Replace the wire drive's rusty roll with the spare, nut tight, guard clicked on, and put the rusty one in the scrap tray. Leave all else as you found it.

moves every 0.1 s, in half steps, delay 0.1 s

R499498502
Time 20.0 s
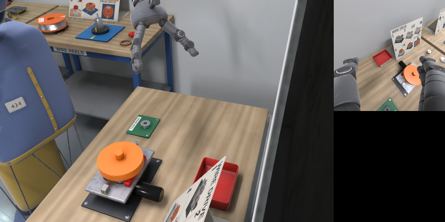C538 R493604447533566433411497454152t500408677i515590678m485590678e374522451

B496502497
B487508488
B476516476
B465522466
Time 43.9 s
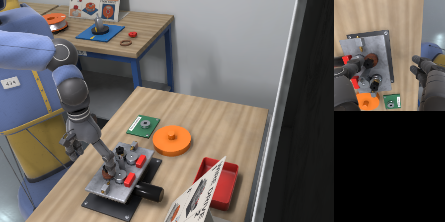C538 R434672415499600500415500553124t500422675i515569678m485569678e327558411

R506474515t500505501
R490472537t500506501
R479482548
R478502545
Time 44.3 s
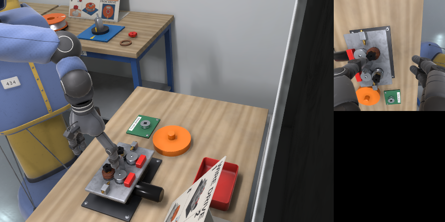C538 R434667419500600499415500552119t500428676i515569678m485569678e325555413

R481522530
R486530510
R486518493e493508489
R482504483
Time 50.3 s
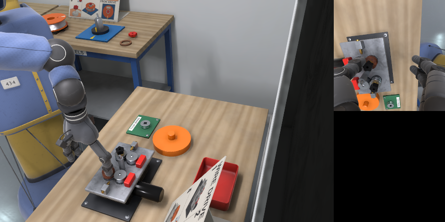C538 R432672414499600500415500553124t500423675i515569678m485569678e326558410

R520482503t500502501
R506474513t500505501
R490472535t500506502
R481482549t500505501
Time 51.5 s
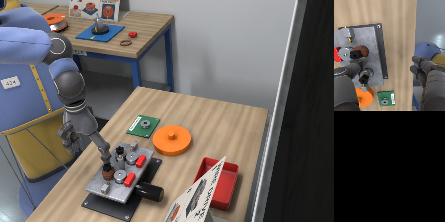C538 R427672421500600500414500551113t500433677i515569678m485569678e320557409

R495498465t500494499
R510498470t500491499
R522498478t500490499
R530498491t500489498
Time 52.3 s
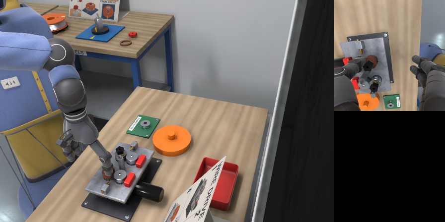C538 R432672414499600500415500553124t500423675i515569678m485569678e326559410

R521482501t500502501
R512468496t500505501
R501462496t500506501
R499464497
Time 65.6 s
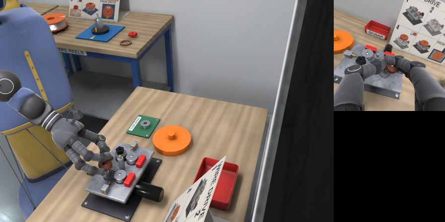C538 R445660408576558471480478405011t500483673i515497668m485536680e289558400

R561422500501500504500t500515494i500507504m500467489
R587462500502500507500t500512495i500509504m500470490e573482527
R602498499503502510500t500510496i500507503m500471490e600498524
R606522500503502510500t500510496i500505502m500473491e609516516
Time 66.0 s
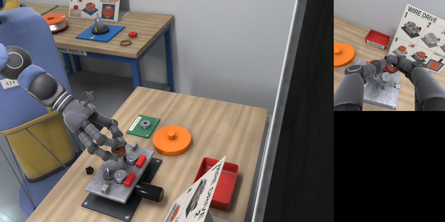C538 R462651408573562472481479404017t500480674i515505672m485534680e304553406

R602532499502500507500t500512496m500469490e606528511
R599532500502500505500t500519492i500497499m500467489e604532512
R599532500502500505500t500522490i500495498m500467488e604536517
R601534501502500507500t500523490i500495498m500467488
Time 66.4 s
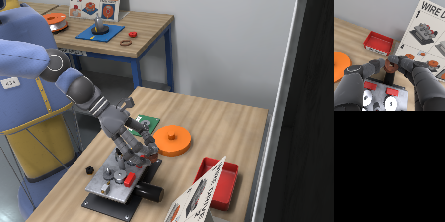C538 R485659407569567473482481404017t500479675i515504671m485532679e327559410

R604534500502500507500t500521491i500498499m500468489
R604534500502500507500t500519493i500501501m500471491
R602534499502500507500t500517493i500502501m500472491
R602534499500502506500t500516494i500503502m500473492
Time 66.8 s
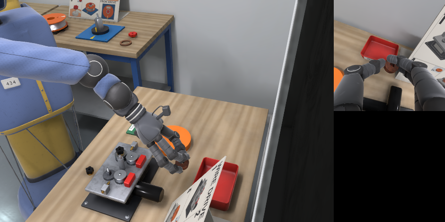C538 R507667406564573476483482403017t500479675i515503671m485532679e349568416

R599532500500502506500t500514495i500504502m500475493
R595532501501500504500t500513496
R578526499501500504500t500512496i500503501m500476493
R556518498t500512496i500503501m500478493
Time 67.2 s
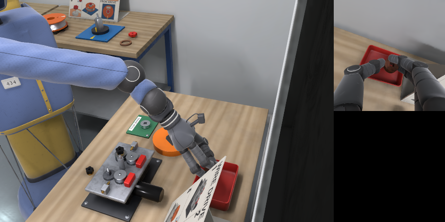C538 R527675405560577477484483403019t500477676i515507673m485532679e369580425

R532506500500500500500t500511496i500503501m500479494
R510500501t500510496i500503501m500480494
Rt500510497i500503501
Rm500478493
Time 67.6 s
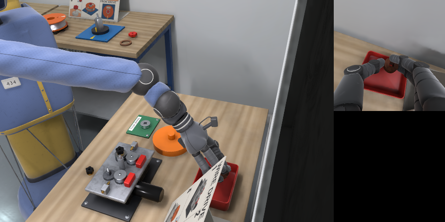C538 R531676405560577477484483403021t500477676i515510674m485531679e373583428

Rt500513496i500499500m500477493
Rt500514495
hold
Rt500513495m500480494
Ri500501500
Rt500511496m500481495
Ri500502501
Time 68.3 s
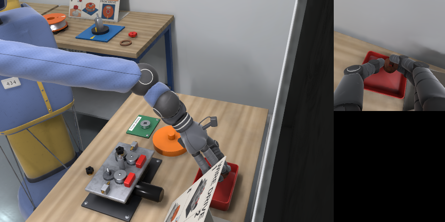C538 R531676405560577477484483403022t500476677i515510674m485531679e373583428

R500496500t500512496i500501500m500480494
R498496499m500479494
hold
hold
Rt500513495i500499500
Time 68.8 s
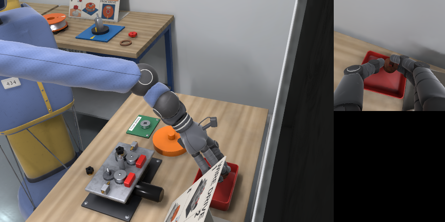C538 R531676405560577477484483403022t500476677i515511674m485530679e373583427

R499498504
R498510506
R496526505497500501500
R496542505
R498552506
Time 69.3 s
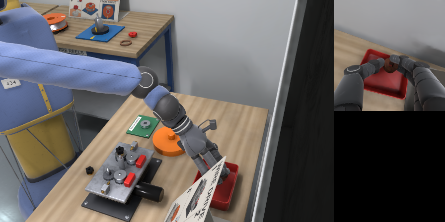C538 R531682405560577476484482403021t500476676i515510674m485531679e374585427

R497552503
R497546503
R499532502
R499520504
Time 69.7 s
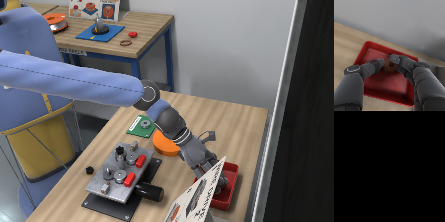C538 R531692405560577476484482403021t500476676i515510674m485531679e375590425

R499508504
hold
R499496502
hold
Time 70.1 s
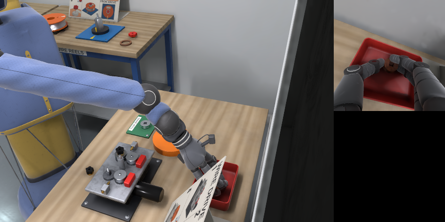C538 R531694406560577476484482403021t500476676i515510674m485531679e375591425

Rt500509497m500484496
Rt500503499m500494499
Rt500499500i500501500m500501500
Rt500498500i500502500m500502500
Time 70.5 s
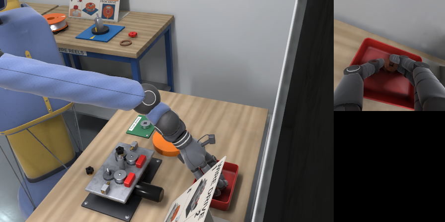C538 R531694405560577476484482403023t500475677i515510674m485532679e375591425

Rt500497500i500504501m500503500
Rt500496500i500505501m500504500
Rt500490500i500518502m500508499
Ri500518503m500504499
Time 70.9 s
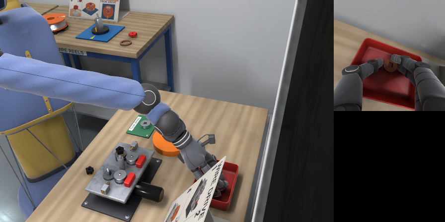C538 R531693405560577476484482403035t500470677i515518676m485537679e375591425

Rt500492500i500515502m500499499
Rt500494500i500508501m500496499
Rm500496500
hold
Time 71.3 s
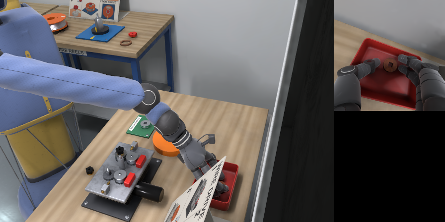C538 R531693405560577476484482403048t500463676i515533678m485535678e375591425

R501498503
R501482503i500501501
R499462504
R499442504t500501500
R495434509t500503500
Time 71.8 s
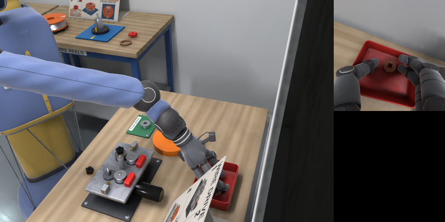C538 R531688406560577476484482403050t500461676i515534678m485534678e374587426

R478444526499498497500
R458460549499496496500
R443476567498494495500
R435488577498492493500e455458484
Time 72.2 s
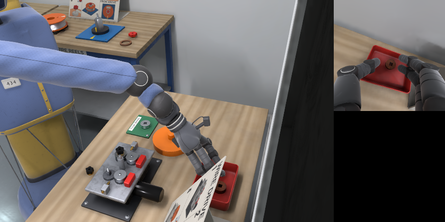C538 R525678413562575477486482403048t500464676i515534678m485534678e366577424

R434496581500492494500e455464483
R431498584500492494500
R431500584498492493500
R432498582498492493500
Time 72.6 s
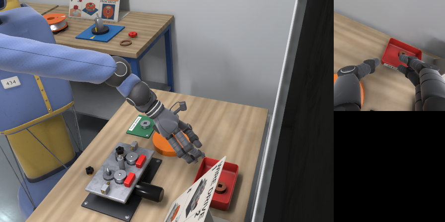C538 R510677431568571479490481402048t500464676i515534678m485534678e356569421

R431498584500492494500
R433498585500492494500
R433498585498490493500e475478500
R433500585498490495500
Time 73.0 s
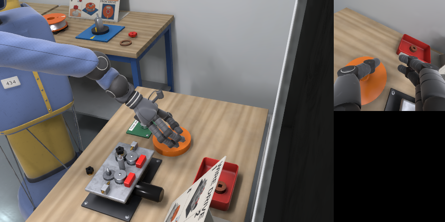C538 R495677449573566482495480402048t500464676i515534678m485534678e349563421

R433500585499492496500
R433498583500492494500
R433500583498492493500e490482509
R433502583498492493500e496480518
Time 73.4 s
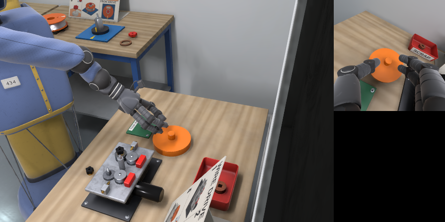C538 R481677467577562486500479402048t500464676i515534678m485534678e346558423

R436506582498492493500e502486518
R444512572499494496500e510494514
R462520548499496497500e516504508
R480522527499496497500e516512501
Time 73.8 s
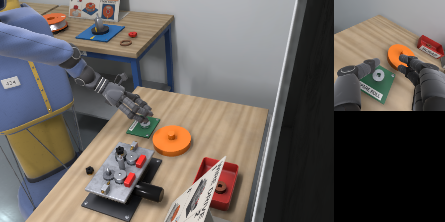C538 R468678483581558489503477403048t500464676i515534678m485534678e348555427

R491516514
hold
hold
hold
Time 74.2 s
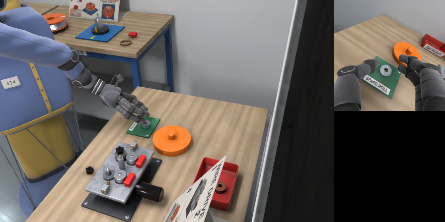C538 R466681485581557490504477403048t500464676i515534678m485534678e349556427

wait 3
R501500503
R503500503
hold
hold
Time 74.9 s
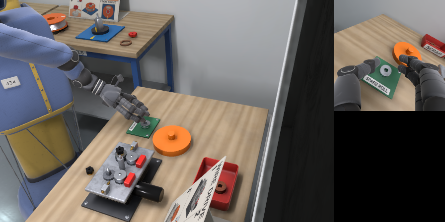C538 R466682485581557490504477403048t500464676i515534678m485534678e349556427

hold
R501516503500504500500
R502534501502508501500
R503542503
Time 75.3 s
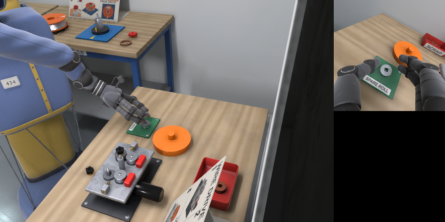C538 R466685485581558488502478403048t500464676i515534678m485534678e353558428

R501538503
R499532502499502497500
R499528504e521520501
R499516504
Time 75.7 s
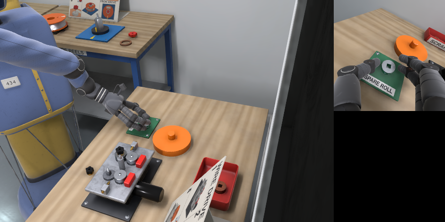C538 R467693485581557487500478402047t500465676i515534678m485534678e358564428

hold
hold
Rt500498501
hold
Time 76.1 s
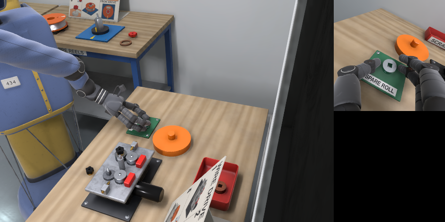C538 R467693485582556488500479402046t500465676i515534678m485534678e358564428

Rt500498501
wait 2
R501502503t500507501i500491500m500491500
R501498503t500511501i500488500m500487500
Rt500504499i500496499m500496499
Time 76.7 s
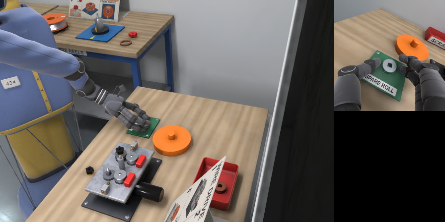C538 R466693485581557488500479402039t500468677i515530679m485530679e358564428

Rt500514494i500490496m500490496
R499498502t500527487i500482492m500479491
R499494502t500531486i500479491m500474490
R500478500t500527488i500486495
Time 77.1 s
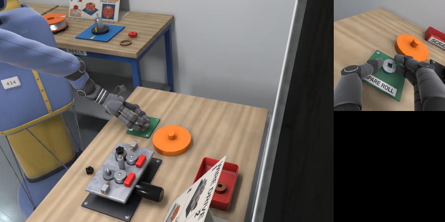C538 R467693485581557487500478402024t500475674i515513673m485529678e358563428

R499456496t500528487i500492497m500469488
R493434478t500531485i500494498m500465486
R486422459500504500500t500527487m500461484e427454479
R480426436500506500500t500529486i500493498m500455482e416460469
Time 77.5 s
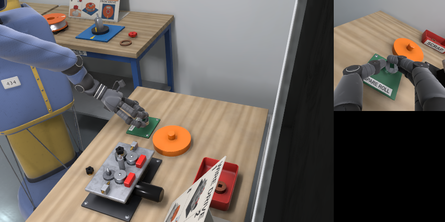C538 R466683482581557487500478403014t500481673i515501668m485534679e348556427

R475440419499506502500m500454481e410478454
R472454408499508502500e409492445
R474460404500508500500t500526488i500499500e410498448
R474462404500508500500t500523490i500502502m500459485e411500452
